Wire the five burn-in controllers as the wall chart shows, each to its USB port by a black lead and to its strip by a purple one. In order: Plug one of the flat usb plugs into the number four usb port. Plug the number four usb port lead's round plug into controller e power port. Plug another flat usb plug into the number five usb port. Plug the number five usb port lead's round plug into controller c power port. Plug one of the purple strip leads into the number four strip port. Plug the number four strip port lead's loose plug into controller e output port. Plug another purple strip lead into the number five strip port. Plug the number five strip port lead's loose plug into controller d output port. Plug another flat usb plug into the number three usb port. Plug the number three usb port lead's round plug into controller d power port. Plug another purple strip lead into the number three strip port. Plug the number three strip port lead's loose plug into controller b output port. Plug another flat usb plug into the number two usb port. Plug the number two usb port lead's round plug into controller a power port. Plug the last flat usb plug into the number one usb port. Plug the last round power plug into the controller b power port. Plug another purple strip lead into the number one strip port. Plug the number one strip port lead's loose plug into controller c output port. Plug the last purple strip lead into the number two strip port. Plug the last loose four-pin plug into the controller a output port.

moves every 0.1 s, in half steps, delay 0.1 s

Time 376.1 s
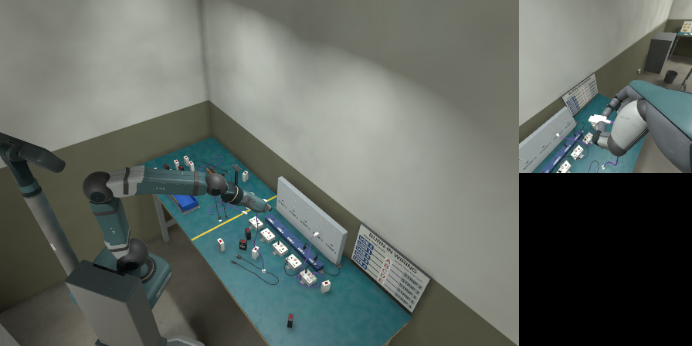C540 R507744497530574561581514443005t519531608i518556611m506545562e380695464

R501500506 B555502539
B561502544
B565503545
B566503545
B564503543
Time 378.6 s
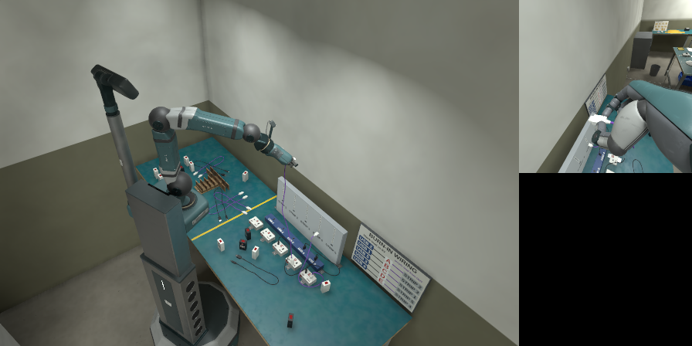C540 R540744552548574548558514420005t519531608i518556611m506545562e409695560

R498500498 B525499452
B519499463
R498500500 B512499476
B506500489
R498498500
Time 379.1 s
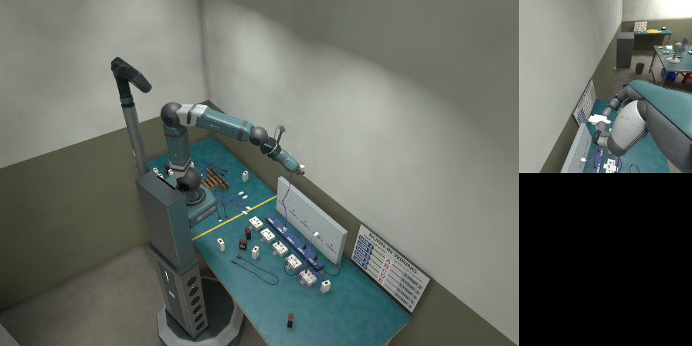C540 R546745543553574542549514414005t519531608i518556611m506545562e416695567

hold
R500500500
hold
hold
hold
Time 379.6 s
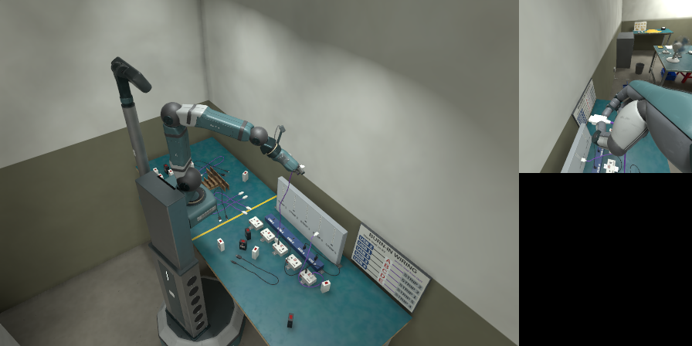C540 R545744543553574542549514414005t519531608i518556611m506545562e416695567

hold
hold
hold
hold
hold
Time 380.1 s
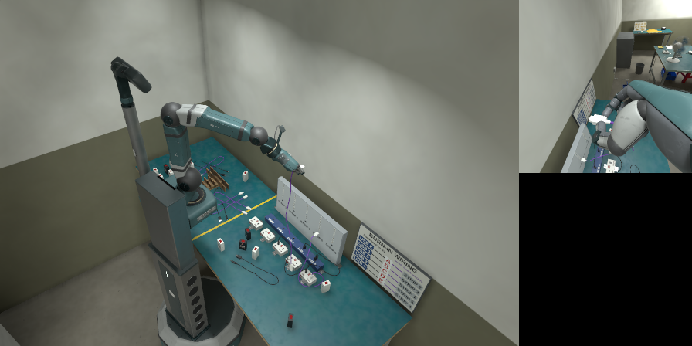C540 R545744543553574542549514414005t519531608i518556611m506545562e416695567

hold
hold
hold
hold
hold
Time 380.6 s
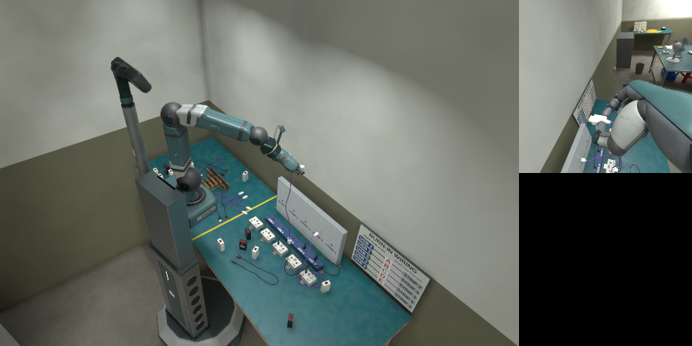C540 R545744543553574542549514414005t519531608i518556611m506545562e416695567

hold
hold
hold
hold
hold
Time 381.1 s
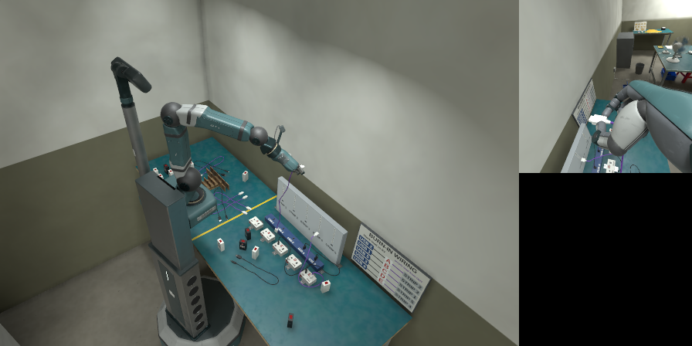C540 R545744543553574542549514414005t519531608i518556611m506545562e416695567

R498500488500502500500
R496502473500506502500
R494504452500510502500
R489504431500516502500
R482506410499520504500
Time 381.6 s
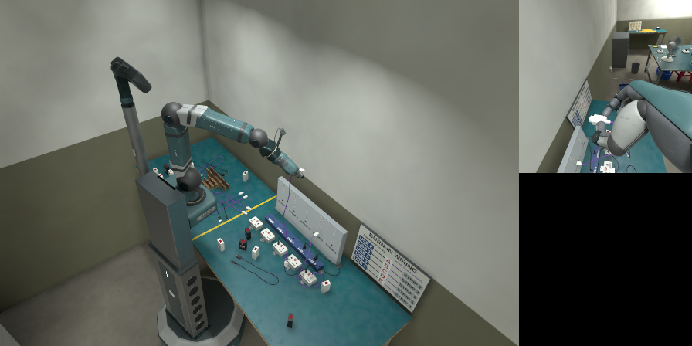C540 R544745534555574538542514411005t519531608i518556611m506545562e417695567

R477508397499522504500t501513492i505479484
R471508392499524504500t501516491i505477482
R465508391499524504500t501519488i506475479
R459508392499524504500t501522486i507474477
R455508393499524504500t501524484i507472474
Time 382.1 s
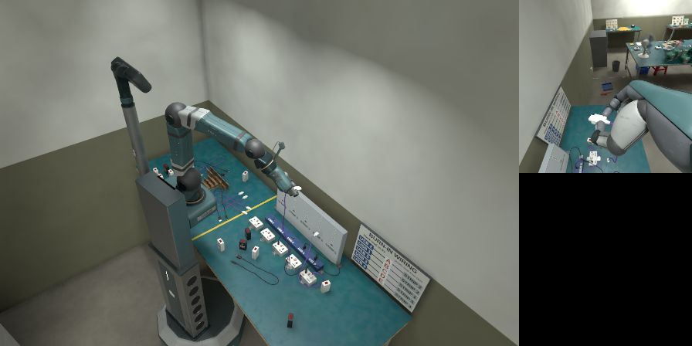C540 R537747508559576527523516404005t520531608i518556610m506545562e421695566

R448506396499524504500t501527481i508471471
R446508400501522504500
R448512412501520504500
R454514425499516504500
R464516447500512502500
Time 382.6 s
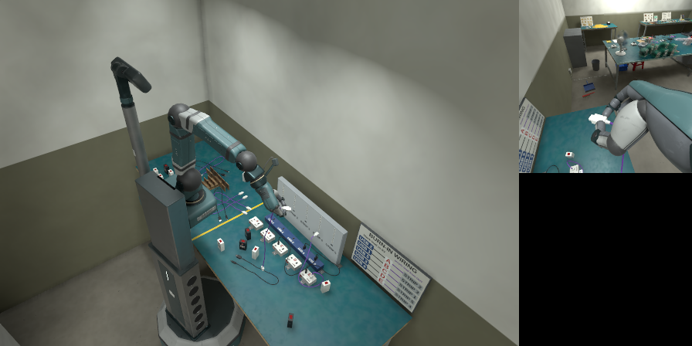C540 R526750486560578517506517402004t520531609i518556610m506545562e424695564

R475520467500508502500
R486526484t501525483i508471473
R493530491t500521486i507474477m500501499
R497534495t499517489i506476481m500501498
R498540500t499513492i505480484
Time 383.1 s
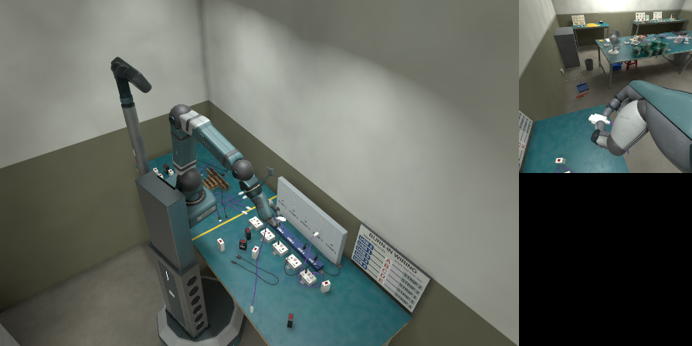C540 R522757480560579514501517401005t520531609i518556610m506545561e426695562

R502554502t498512493i504481486m501500500
R505570505m500500501
R511588508500498500500
R516598513498496500500
R525594518496494497500
